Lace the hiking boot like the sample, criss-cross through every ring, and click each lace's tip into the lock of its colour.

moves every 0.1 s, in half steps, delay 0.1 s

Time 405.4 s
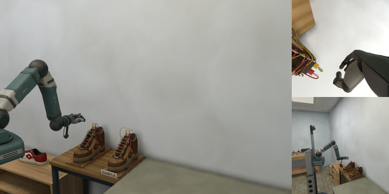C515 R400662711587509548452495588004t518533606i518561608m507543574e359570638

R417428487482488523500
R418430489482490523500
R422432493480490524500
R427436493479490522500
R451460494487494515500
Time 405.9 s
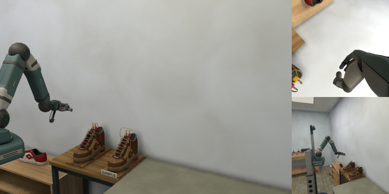C515 R379644709577535553444498583004t518533606i518561608m507543574e344547620

R479486498
hold
hold
hold
hold
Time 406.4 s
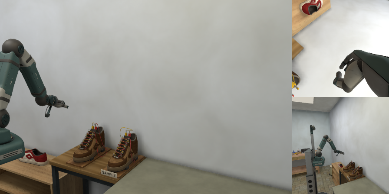C515 R374641708575540553443499582004t518533606i518561608m507543574e340542612

hold
hold
hold
hold
hold
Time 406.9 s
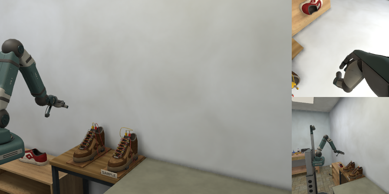C515 R374641708575540553443499582004t518533606i518561608m507543574e340542612

hold
hold
hold
hold
hold
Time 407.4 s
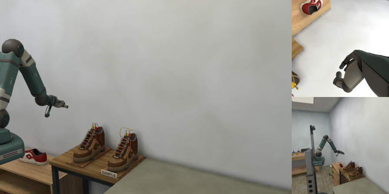C515 R374641708575540553443499582004t518533606i518561608m507543574e340542612

done
